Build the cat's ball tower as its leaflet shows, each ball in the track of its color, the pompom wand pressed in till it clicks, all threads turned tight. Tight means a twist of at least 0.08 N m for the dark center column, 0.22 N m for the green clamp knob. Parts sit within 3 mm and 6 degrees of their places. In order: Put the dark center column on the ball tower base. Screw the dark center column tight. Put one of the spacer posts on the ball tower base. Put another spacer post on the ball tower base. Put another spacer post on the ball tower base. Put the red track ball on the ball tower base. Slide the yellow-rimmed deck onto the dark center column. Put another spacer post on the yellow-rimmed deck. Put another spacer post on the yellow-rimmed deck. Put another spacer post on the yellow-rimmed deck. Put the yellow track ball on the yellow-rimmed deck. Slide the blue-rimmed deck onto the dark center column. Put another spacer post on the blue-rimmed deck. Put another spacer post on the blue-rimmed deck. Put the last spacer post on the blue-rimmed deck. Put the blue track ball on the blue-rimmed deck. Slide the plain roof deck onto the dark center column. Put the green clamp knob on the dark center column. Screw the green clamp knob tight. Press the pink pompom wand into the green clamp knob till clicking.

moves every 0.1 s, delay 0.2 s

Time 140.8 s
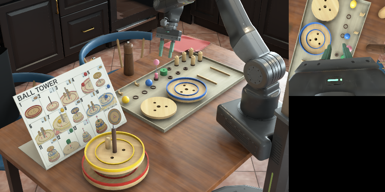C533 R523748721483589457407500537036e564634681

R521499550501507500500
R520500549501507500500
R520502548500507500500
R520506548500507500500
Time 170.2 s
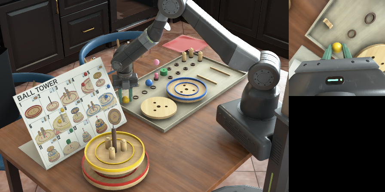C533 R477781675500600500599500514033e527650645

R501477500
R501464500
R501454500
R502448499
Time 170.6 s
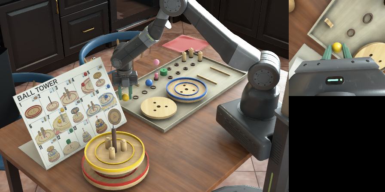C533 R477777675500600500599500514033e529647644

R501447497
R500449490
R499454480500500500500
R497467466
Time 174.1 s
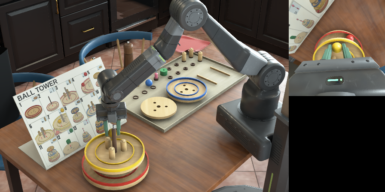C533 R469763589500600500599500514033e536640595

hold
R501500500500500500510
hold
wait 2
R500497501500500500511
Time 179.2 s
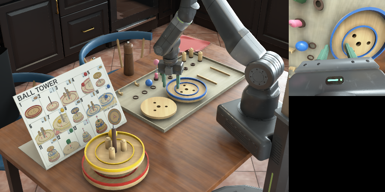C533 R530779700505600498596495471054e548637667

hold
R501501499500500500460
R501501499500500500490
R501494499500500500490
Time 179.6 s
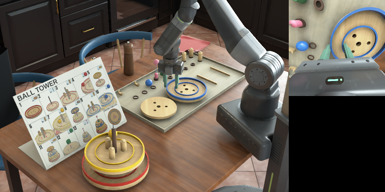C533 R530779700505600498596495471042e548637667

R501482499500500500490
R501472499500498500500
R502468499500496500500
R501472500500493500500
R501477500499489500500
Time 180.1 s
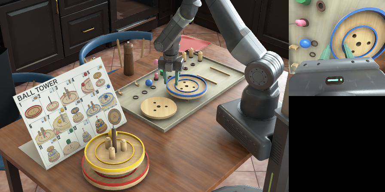C533 R530772700504600498596496472042e552632664

R501480499499485499500
R501481499500484500500
R500482497500485500500
R499484495499485500500
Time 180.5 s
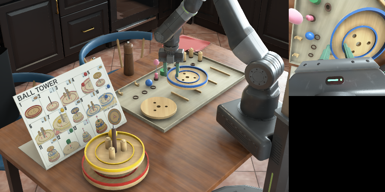C533 R530762700504600498599496488042e558626660

R497486493499485500500
R496488490499485500500
R496490487500485499500
R495492486500485500500
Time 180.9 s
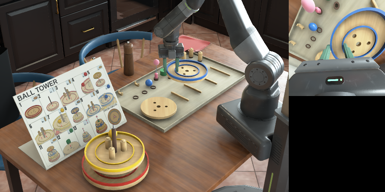C533 R529756698503600498599497511042e561622657

R494493485499485500500
R494493484499485500500
R493492484500485500500
R494492484500485500500
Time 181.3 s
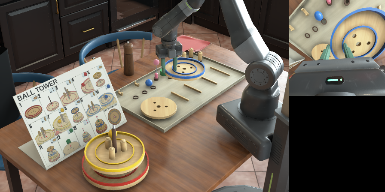C533 R526753693504600498594497533042e562620652

R494493484500485500500
R494493484499485500500
R494493484499485500500
R493493485500484500500
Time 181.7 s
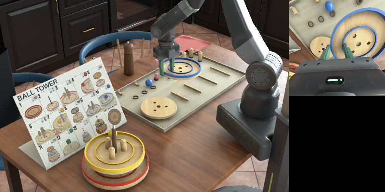C533 R523750686503600499584498554042e563618647

R493493485500484500500
R494493484500485500500
R494493484500485500500
R494493484500485500500
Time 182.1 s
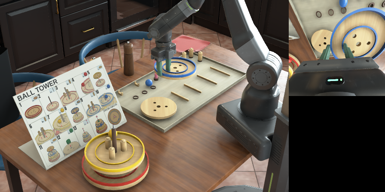C533 R520748679503600499569499572042e563617643

R494492485500485500500
R494492485500485500500
R494493485500485501500
R494493484500485501500
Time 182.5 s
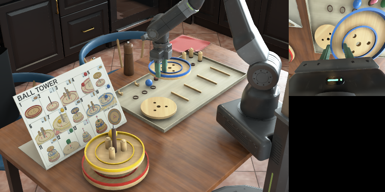C533 R517745672503600499551500586042e564616639

R494493484500485500500
R493493484500485500500
R494493485500485500500
R494492485500485500500
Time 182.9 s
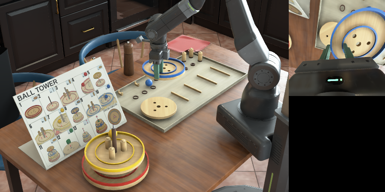C533 R513742666502600499530500595042e565615635

R494493485500485501500
R493493485500485501500
R494493485500485500500
R494493485501484500500
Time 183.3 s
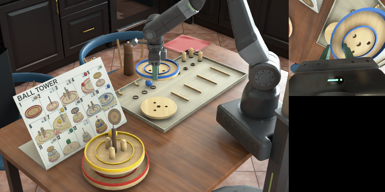C533 R510740659502600499507501600042e566614632

R494493485501484501500
R493492485500485501500
R493492485500485501500
R494493485500485500500
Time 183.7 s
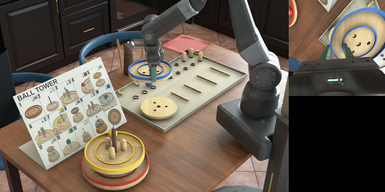C533 R507738652502600499484501599042e567613628

R494493485500485500500
R493493485500485501500
R493493485500485501500
R494493484500485501500
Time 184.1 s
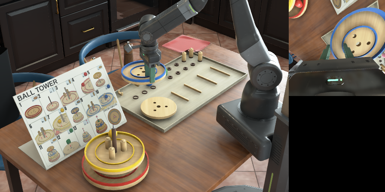C533 R504735645502600499462502592042e567613625

R494493485500485501500
R493493485500485501500
R493493485500485501500
R494493485501485501500
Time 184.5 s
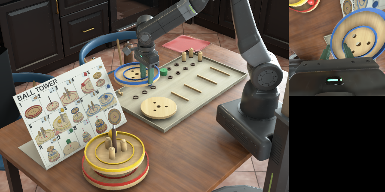C533 R501732639501600498442502581042e568612623

R494493485501485501500
R493493485500485501500
R493493485500485501500
R494493485500485501500
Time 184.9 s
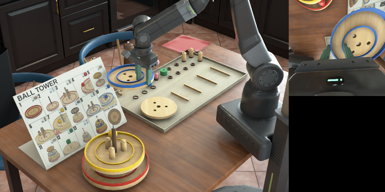C533 R498730632501600499425501566042e568612620

R494493485500485501500
R493493485500485501500
R493493485500485501500
R493492485500485501500
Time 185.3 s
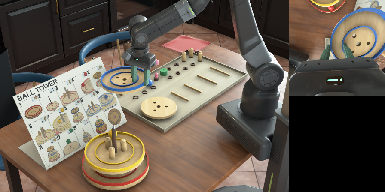C533 R495728625501600498412501547042e568613618

R494493485500485501500
R494493486500485501500
R494493485500485501500
R493493485500485502500
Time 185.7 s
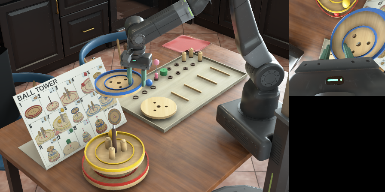C533 R492725618501600498403501525042e567613615

R493492485500484502500
R493492485499485501500
R493493485499485501500
R493494485500485501500
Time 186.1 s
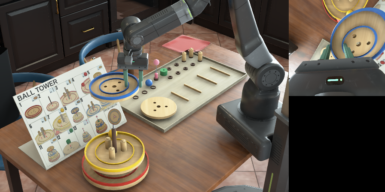C533 R489722612500600498400500502042e567613613

R494493485500485501500
R494493486500485502500
R493493485499485502500
R493493485499485502500
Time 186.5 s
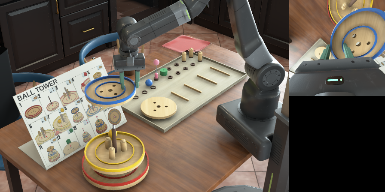C533 R485720605500600498402500479042e566614610

R493493485500485501500
R494492485500485501500
R494493485499485501500
R494493486499485502500
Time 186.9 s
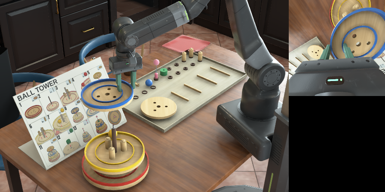C533 R482718598500600497410498457042e565615608

R495494489499488501500
hold
hold
hold
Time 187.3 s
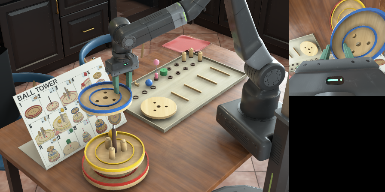C533 R480715592499600497421498439042e563616605

R500499500500500501500
R500498499500499501500
R498497494499493501500
R496496490499487501500
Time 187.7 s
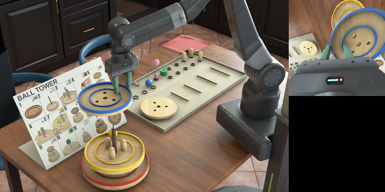C533 R479715592499600497421498438042e563616605

R495498489499485501500
R495501490500485502500
R496504492500485502500
R498507494499485501500
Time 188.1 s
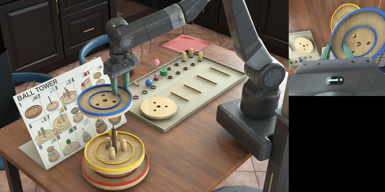C533 R478714588500600496432497427042e562617604

R499510496499485501500
R500512498499485501500
R500515499499485501500
R500516500499485502500
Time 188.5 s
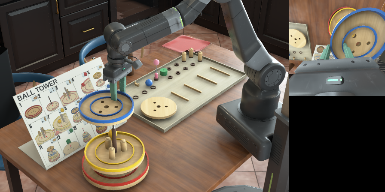C533 R476718585499600496451496413042e560619602

R501515501499486502500
R502514501499488501500
R501514501500492500500
R500513500
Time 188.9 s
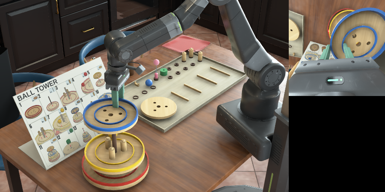C533 R476725585499600495471495404042e557621601

R500507500499499501500
hold
hold
hold
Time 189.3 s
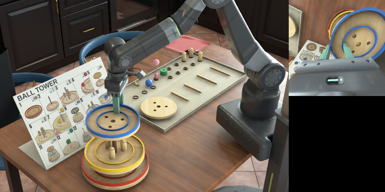C533 R476731585499600495479495402042e555622600

hold
hold
R501499501
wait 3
R501506501499499499500
R500514501
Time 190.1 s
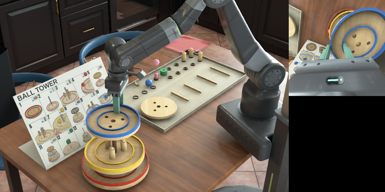C533 R476731585499600495479495402042e555622600

R500520501
R501521501
R501524501
R501527500
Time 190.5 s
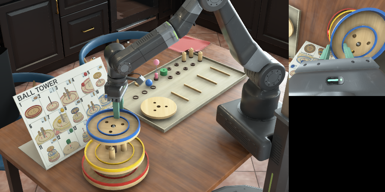C533 R476737585500600495479495402042e552625599

R501525500
R501520500
R501514501
R501509501
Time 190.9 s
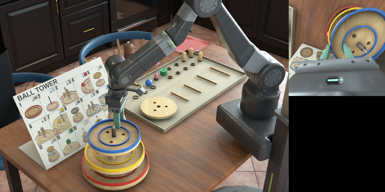C533 R476749585500600495479495402042e547629598

R500504500499500500500
hold
hold
R501500500500500500510
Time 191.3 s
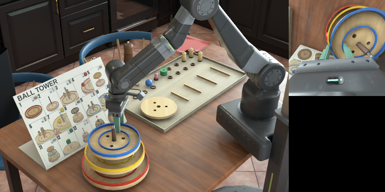C533 R476752585500600494479494402042e545631597

R501500500500500500509
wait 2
R501498501500500500493
R501489501
R502480503500501500500
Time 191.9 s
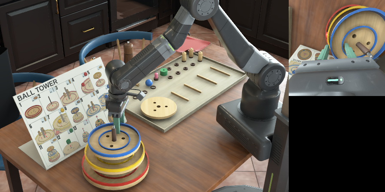C533 R476752585500600494479494402051e545631597

R506478514500505500500
R512483528500509500500
R517493541500511500500
R520501549501512499500
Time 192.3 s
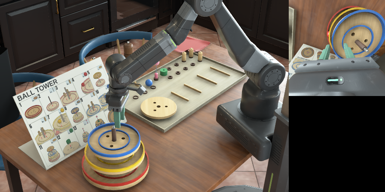C533 R477746588500600495476495403045e548628599

R521505552501512499500
R521505552500511500500
R522505552500511500500
R523505552501511499500
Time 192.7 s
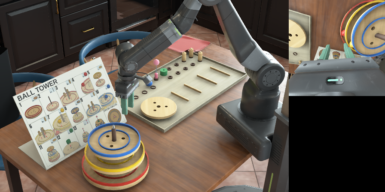C533 R484745607499600495460495408045e552623609

R522505551501511499500
R522506551501512499500
R522505552501512500500
R522505552501511500500
